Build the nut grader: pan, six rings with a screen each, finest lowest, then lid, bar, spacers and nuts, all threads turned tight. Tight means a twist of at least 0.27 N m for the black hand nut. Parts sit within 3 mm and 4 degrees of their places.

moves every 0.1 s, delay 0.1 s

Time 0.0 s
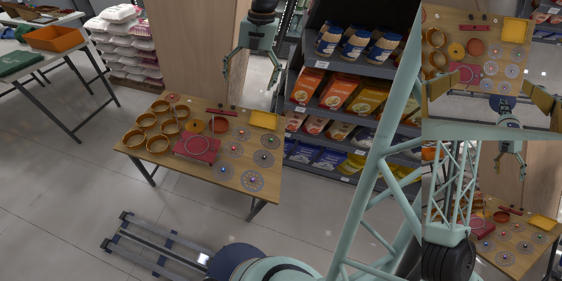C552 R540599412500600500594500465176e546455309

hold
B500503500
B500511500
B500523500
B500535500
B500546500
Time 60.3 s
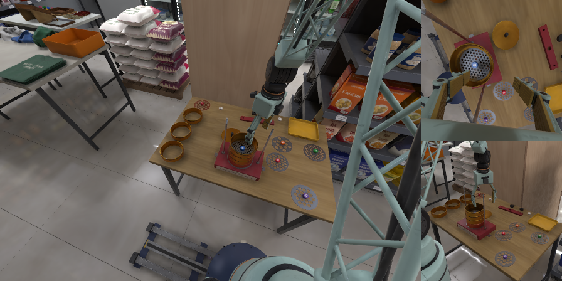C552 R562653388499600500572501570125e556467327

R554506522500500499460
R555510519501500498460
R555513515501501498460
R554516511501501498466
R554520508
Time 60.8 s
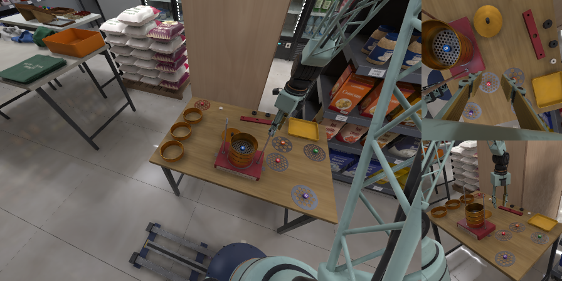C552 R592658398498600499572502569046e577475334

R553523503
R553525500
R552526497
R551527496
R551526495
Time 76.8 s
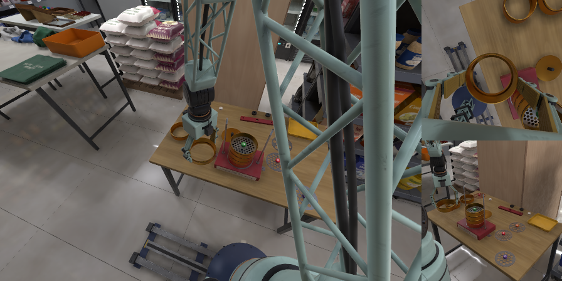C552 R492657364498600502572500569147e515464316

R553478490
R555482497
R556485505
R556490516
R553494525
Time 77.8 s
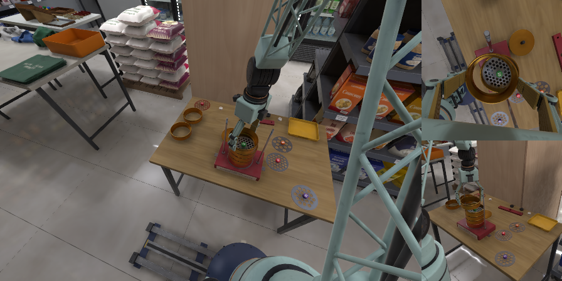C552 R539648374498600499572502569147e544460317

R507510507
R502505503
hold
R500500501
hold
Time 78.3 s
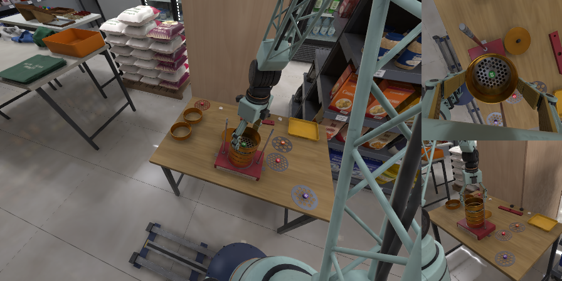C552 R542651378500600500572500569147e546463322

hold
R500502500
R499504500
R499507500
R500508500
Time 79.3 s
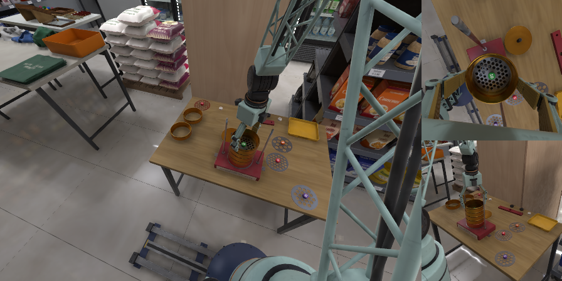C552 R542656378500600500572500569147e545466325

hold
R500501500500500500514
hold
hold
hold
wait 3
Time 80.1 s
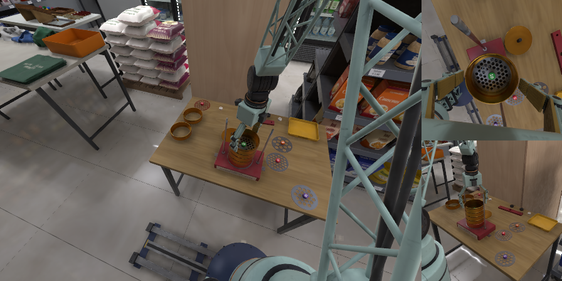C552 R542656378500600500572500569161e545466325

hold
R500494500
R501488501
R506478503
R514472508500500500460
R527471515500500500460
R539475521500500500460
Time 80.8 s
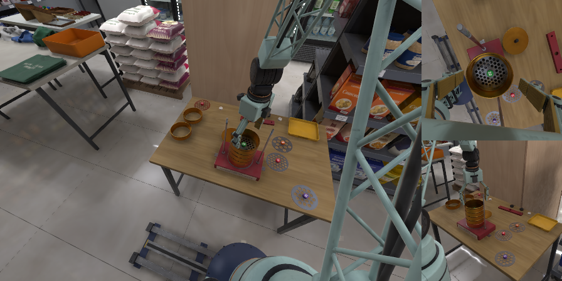C552 R546646380500600500572500569161e549460318

R547485525499500500460
R550493525500500500460
R551504524500500499460
R551514521500500498460
R548525516501500498460
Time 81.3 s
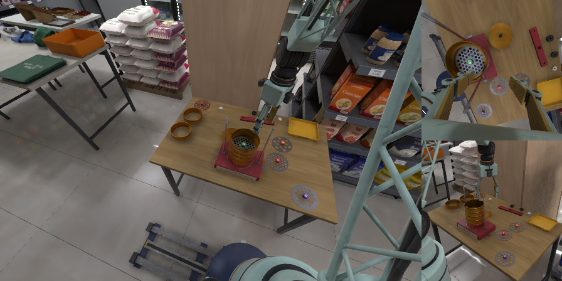C552 R568641391498600500572501570104e561462320

R545534508501500498460
R539541498501500498466
R534546492
R528548485
R524550480
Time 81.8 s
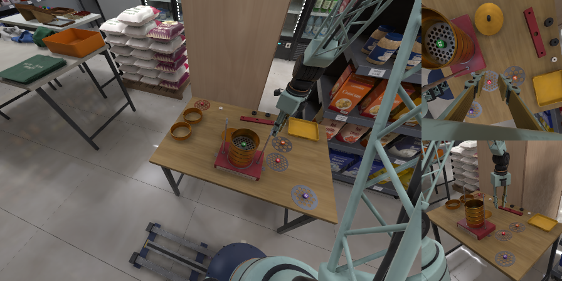C552 R589658394499600499572502570041e576474333

R520550477
R516549476
R513546478
R511542480
R508535483
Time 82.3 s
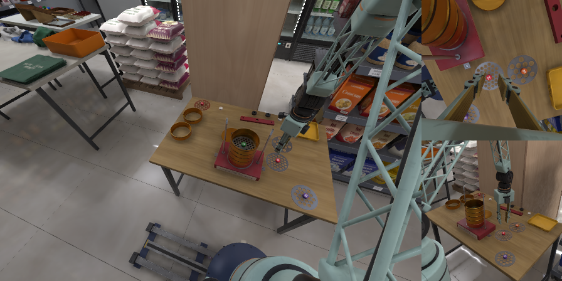C552 R599683383499600500572501570041e587488344

R506527488
R503518493
R501511497
R500505499
hold
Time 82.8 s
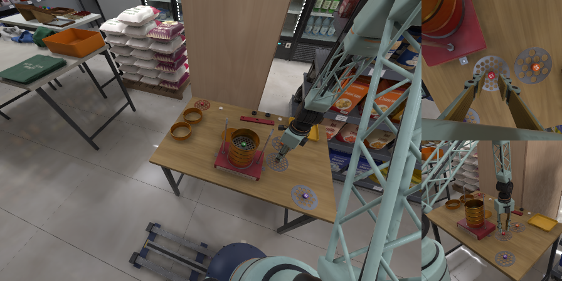C552 R602696377500600500572500570041e592497350

R500500500
hold
R500501500
R500504500
R500509500
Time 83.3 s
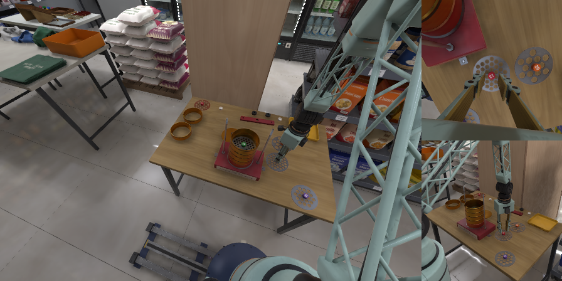C552 R602696377500600500572500570041e592498351

R500514500
R500516500
R500514500
R500509500
R500504499
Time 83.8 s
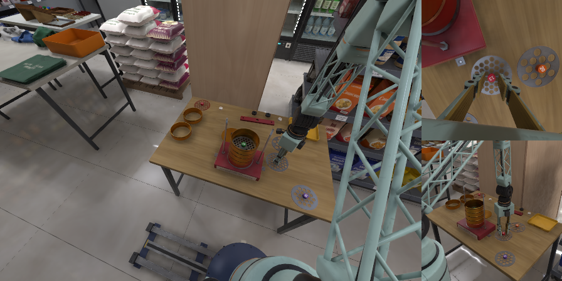C552 R602703377500600500572500570041e593503354

hold
hold
R500500500500500500482
hold
hold
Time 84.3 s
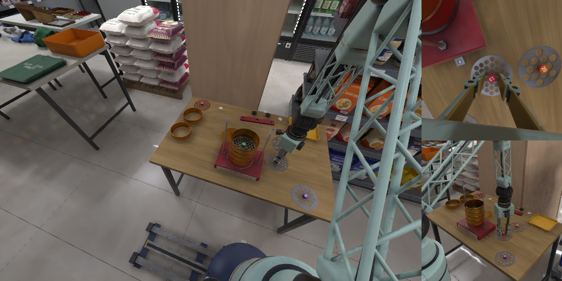C552 R602704377500600500572500570037e594504355

hold
hold
hold
R500495500
R500487501
R500474502
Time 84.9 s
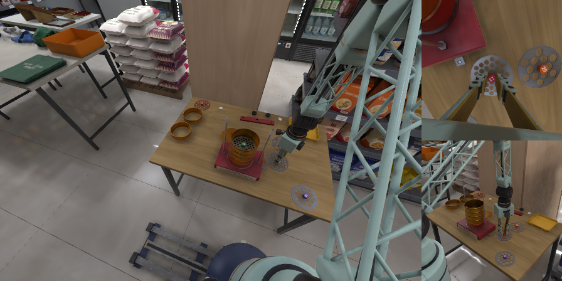C552 R602703377500600500572500570025e593502354

R499462503
R498451506
R496445510
R493444514
R488445516
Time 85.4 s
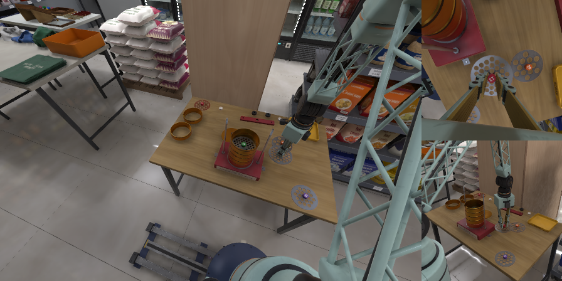C552 R600680380500600500572499570025e586483340

R482448518
R477450519
R471453519
R467455519
R461459516500500501500
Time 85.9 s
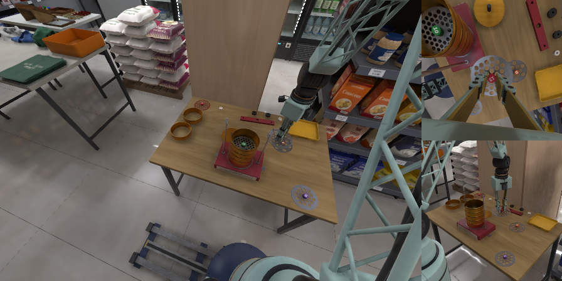C552 R589654389501600500572500570025e573469327

R457463513
R452469505
R448476498
R447486486
R448495479
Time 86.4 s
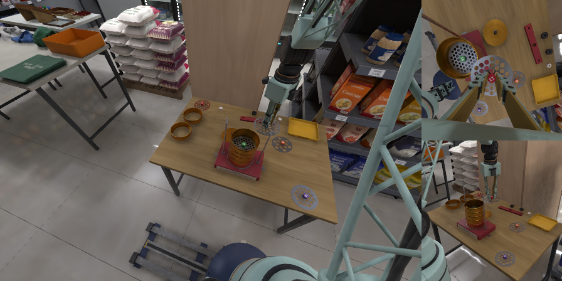C552 R566638393501600500572499569025e557461318

R453504473
R459510473
R469514476
R478515481
R488514488
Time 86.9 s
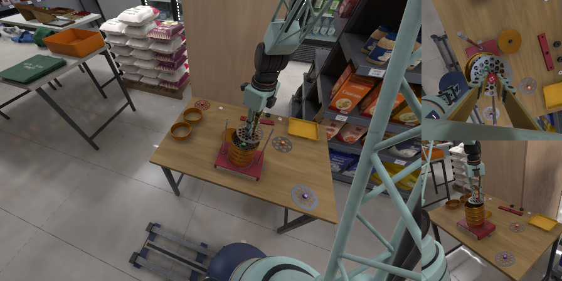C552 R545641380502600501572498570025e546458315

R494511494
R498506498
hold
hold
R500503500
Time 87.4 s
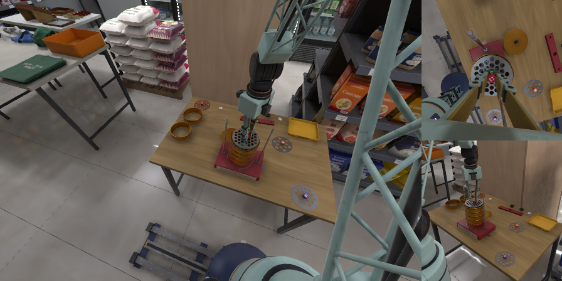C552 R543645378500600500572500570025e546460317

R500507500
R500511500
R500514500
R500516500
R500516500
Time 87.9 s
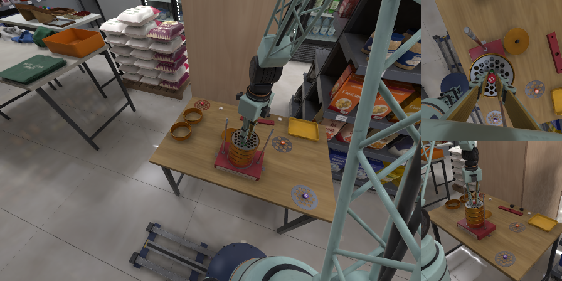C552 R543650378500600500572500570025e546463321

R500512500
R500509499
hold
hold
R500501500
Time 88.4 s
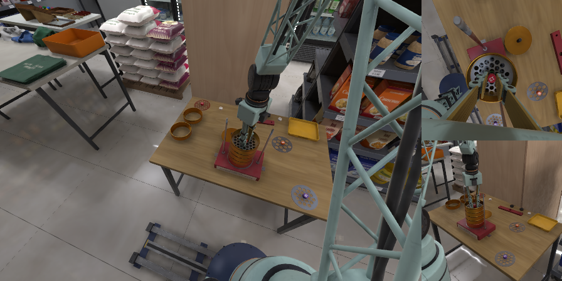C552 R543655378500600500572500570025e545465324

hold
R500501500500500500514
hold
R500500500
hold
hold
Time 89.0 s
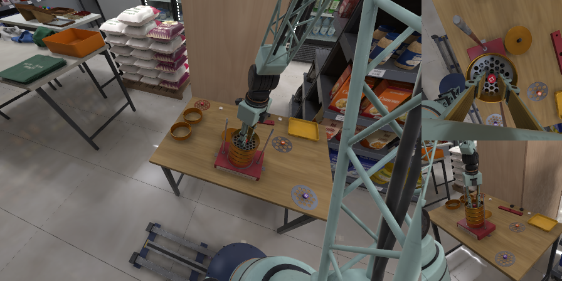C552 R543655378500600500572500570039e546465324

hold
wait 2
R500495500
R500488500
R499476502
R497468506500501500500
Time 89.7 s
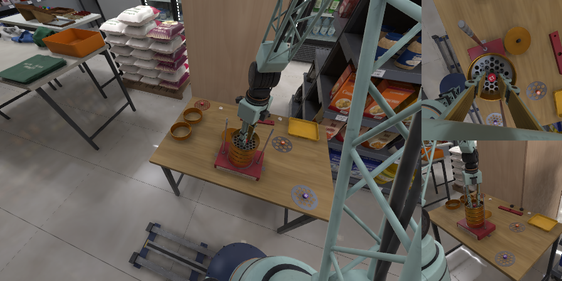C552 R542650378500600500572500570039e546462320

R491468520
R483474535
R475488546499501500500
R470498548
R466510544500502500500
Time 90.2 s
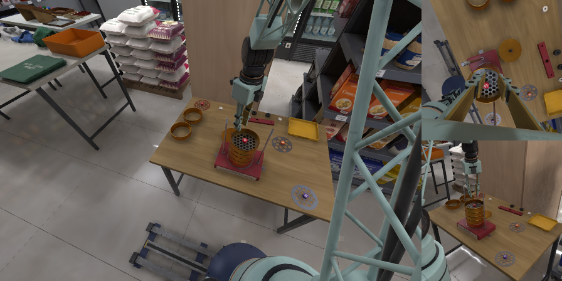C552 R533639395500600499573500568039e541463322

R463517540501502500540
R459523533502502501540
R457527528502501501540
R456530523502502501540
R454531520502502501540
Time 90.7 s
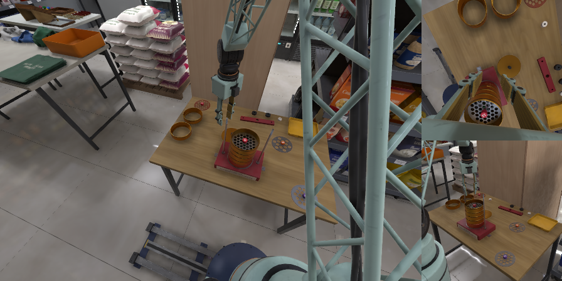C552 R515649411501600498575501566067e531474334

R454531518502502501540
R453532517502502501540
R453531517502502502540
R453531517502502502540
R454530518502502501531
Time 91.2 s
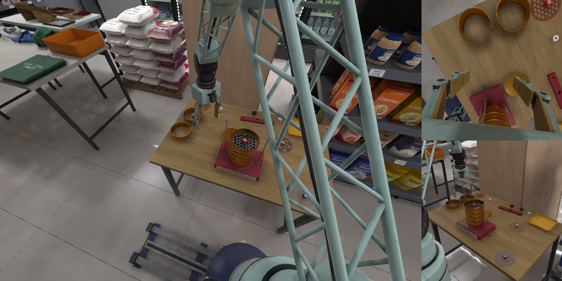C552 R492664420501600499577500563139e515489346

R453530517502502501500
R453530518502502502500
R454531518502502502500
R454531518
R454531517501501501500
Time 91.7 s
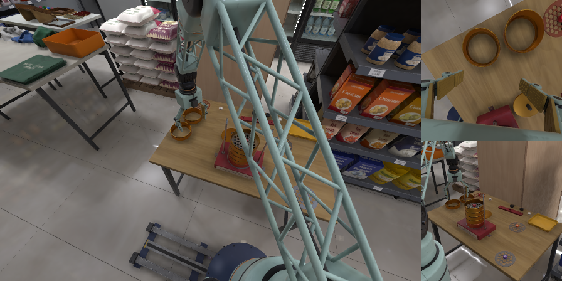C552 R466680430501600499580500560163e497510356

R458530515
R463529514502501502500
R471525511502501502500
R478521509502501502500
R487516506
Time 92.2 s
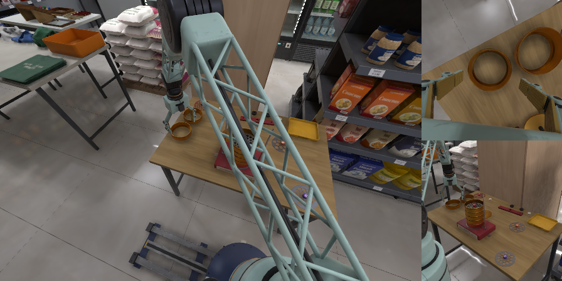C552 R450692436501600499581500559163e487525360

R493512502
R497506501
hold
hold
hold
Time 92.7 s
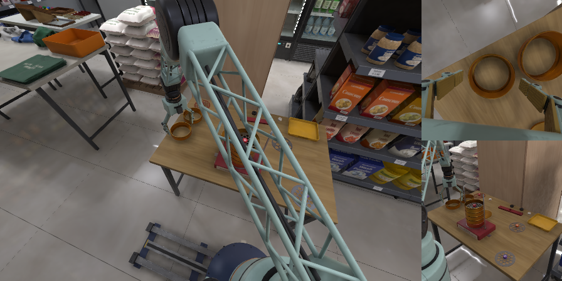C552 R447696438500600500581500559163e485530361

R500504499
R500508500
R500512500
R500513500
R500511500
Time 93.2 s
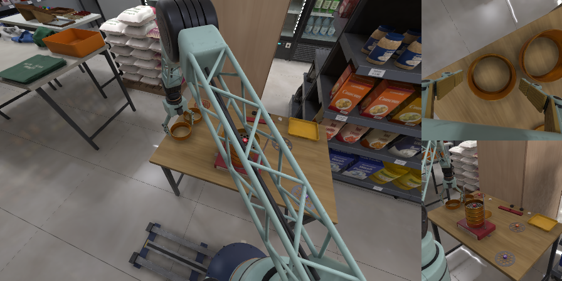C552 R447700437500600500581500559163e484532363

R500507500
R500503500
hold
hold
R500500500500500500481
hold
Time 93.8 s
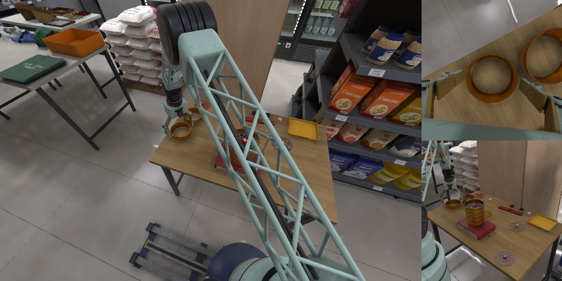C552 R447702438500600500581500559163e484534363

hold
hold
hold
hold
hold
R500501500500500500497
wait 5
R501496500
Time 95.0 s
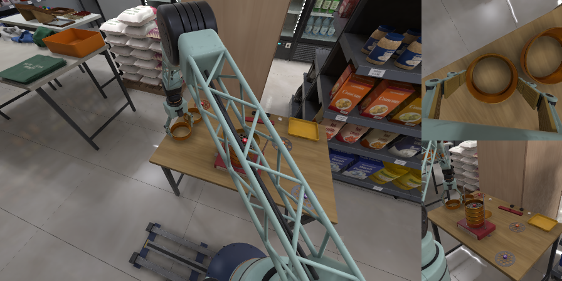C552 R447702438500600500581500559146e484534363

R503489499
R512480498
R522473497500499500500
R533468495
R539464494
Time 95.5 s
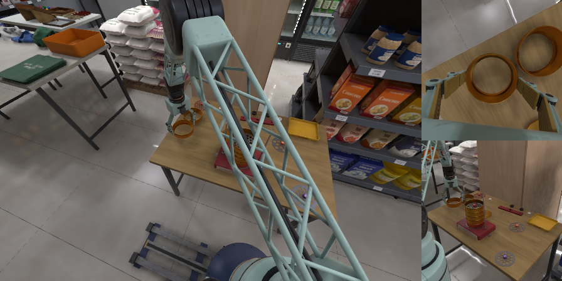C552 R455692436500600501580500560146e490523360

R543463493499499500500
R544464493
R546466492499499499500
R546466492499498498500
R546467492
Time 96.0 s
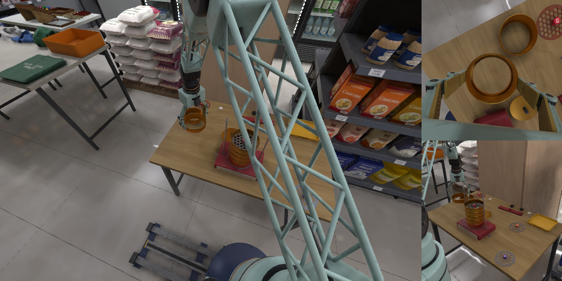C552 R475676432499600502580500561146e503507356

R547468493498498499500
R548469492
R548469492498498499500
R548470491499498498500
R549471490499498498500
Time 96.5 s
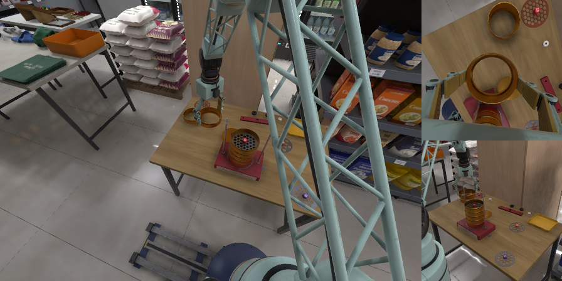C552 R502658427499600501577500564146e522488347

R549473489499498498500
R550474488498498499500
R549475486498498499500
R549476484
R548478478499498498500
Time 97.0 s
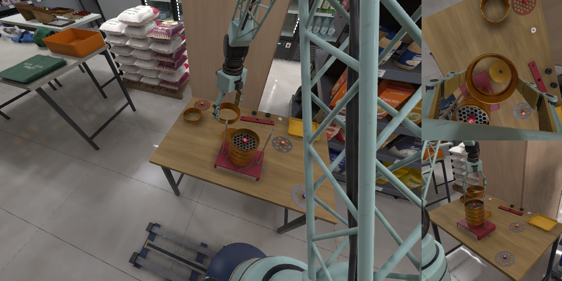C552 R524646421498600501575501566146e535478339

R546480474
R540482466
R533486459499499499500
R521492451
R510497447498498498500
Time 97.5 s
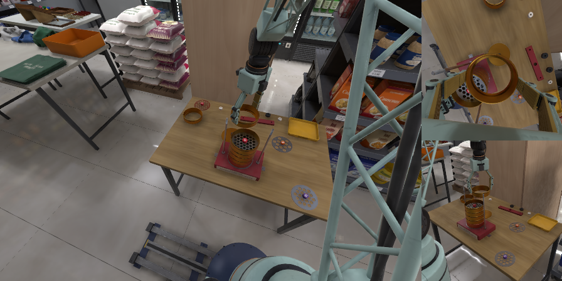C552 R544637404499600502573500568146e547466326

R499503448
R494506454498499499500
R493510464
R493511474
R495511485
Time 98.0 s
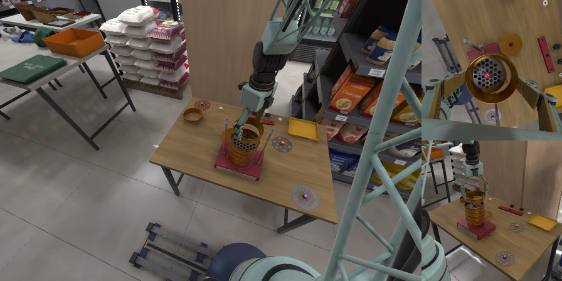C552 R544640381500600502572499569146e547458314

R497509493498499500500
R499505497
hold
hold
hold
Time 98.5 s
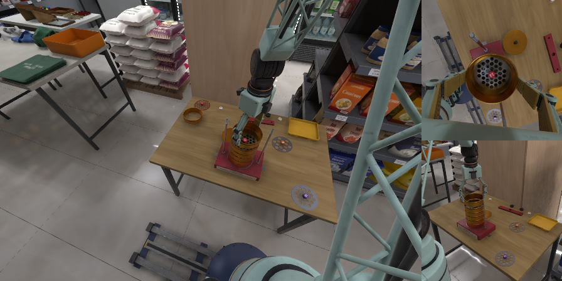C552 R542643378500600500572500570146e546458315

R500502500
R499504500
R499506500
R500507500
R501508500
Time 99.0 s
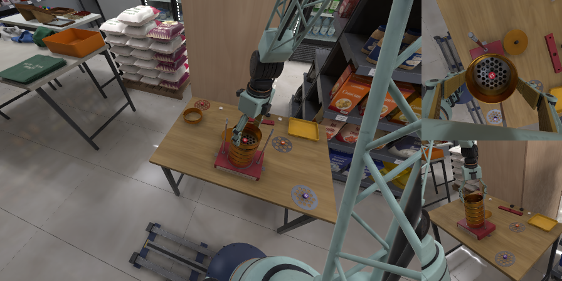C552 R542645378500600500572500570146e546460317

R500508501
R500505500
R500502500
hold
hold
R500500500
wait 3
R500500500500500500514
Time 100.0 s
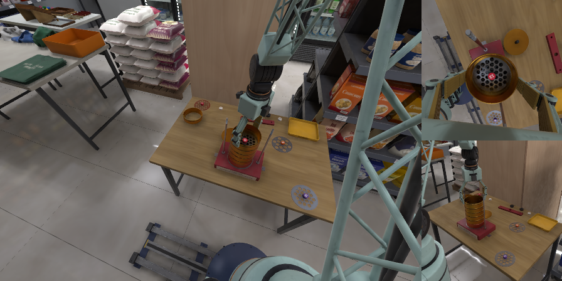C552 R542647378500600500572500570146e546461318

R500501500
hold
hold
hold
hold
R500495500
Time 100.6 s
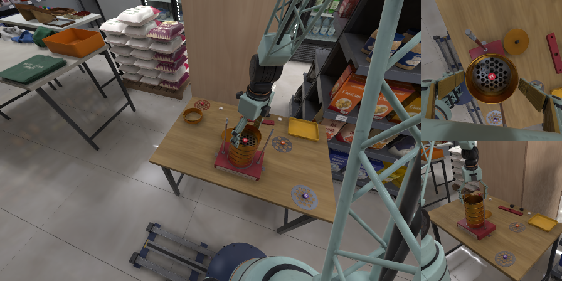C552 R542647378500600500572500570160e546461318

R501488499
R506477496
R514469491
R525465483
R535467477
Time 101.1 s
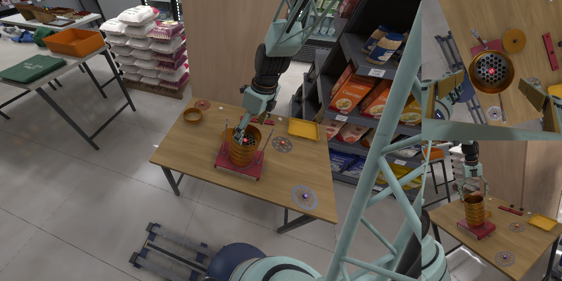C552 R546637376500600501572500570160e548456311

R542476472
R546487468
R547502467
R546514468499500498460
R544524470498501498460
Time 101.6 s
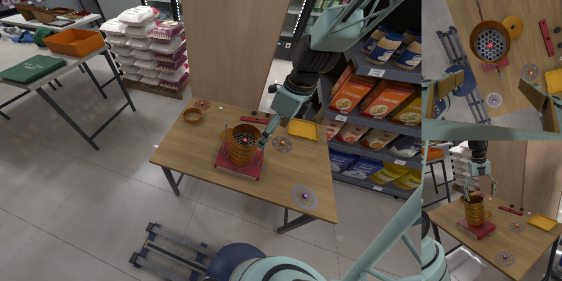C552 R568630361498600501572500570160e559448294

R542530471498501498460
R540535473499500498460
R538538473499500498460
R537539474499500498460
R536541475499500498460
